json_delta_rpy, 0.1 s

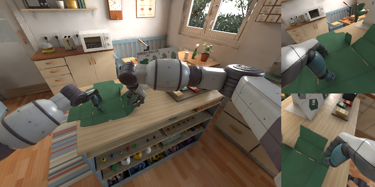R 718 -146 70, 16 39 -91, 8 -92 -39, 19, tips 22 40 153, 30 76 155, 6 83 157. L 822 51 25, 5 -31 -95, -100 -2 -5, 83, tips 21 -6 153, 30 -109 155, 5 -110 153. Base. Head -19 38. Camera 205 -30 550, 75 -26 -61, -33 -95 0

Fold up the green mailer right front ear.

{"right": {"position": {"x": 0.1, "y": 8.5, "z": 4.3}, "grip": 0.09, "middle": {"middle_x": 0.1, "middle_y": -1.3, "middle_z": -1.0}}}
